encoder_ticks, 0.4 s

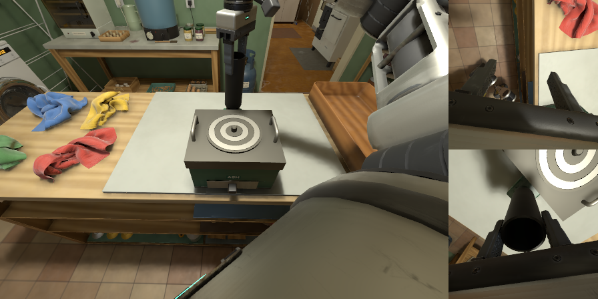R joints 113 55 -99 85 -78 101 5, 477 -330 280, 0 0 -100, -42 91 0, 56. L joints 118 61 -95 119 -81 93 98, 407 242 289, 26 0 -97, 62 -77 16, 81. Torso joints 403. Base. Head -34 50. Camera 104 -43 472, 53 -36 -77, -56 -83 0
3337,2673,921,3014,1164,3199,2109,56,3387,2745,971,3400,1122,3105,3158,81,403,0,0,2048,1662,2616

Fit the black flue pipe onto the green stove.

3304,2687,914,3036,1149,3163,2114,46,3387,2744,971,3400,1122,3104,3158,81,404,0,0,2048,1663,2616
